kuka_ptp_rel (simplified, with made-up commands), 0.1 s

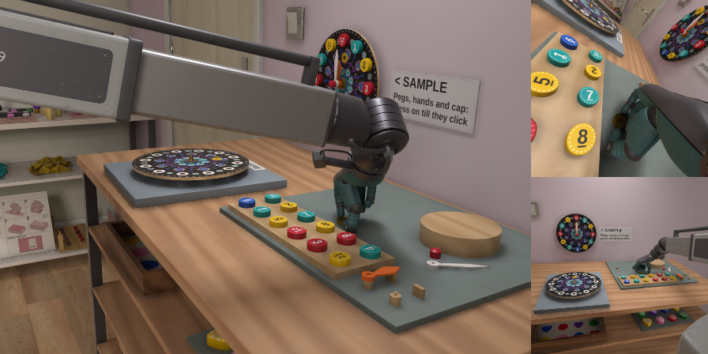R joints 16 78 238 40 -72 -86, 769 -80 7, 1 3 -100, 51 86 3, 16, tips 17 24 104, 17 73 105, 6 36 87, -9 32 78, -18 32 71. Torso joints 705. Base. Camera 137 -738 350, 55 79 -27, 82 -57 2

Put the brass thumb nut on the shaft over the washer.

GRIP(11.7)
SET_thumb({thumb_x 0.0, thumb_y 3.3, thumb_z -0.2})
SET_index({index_x 0.1, index_y -4.6, index_z 0.0})
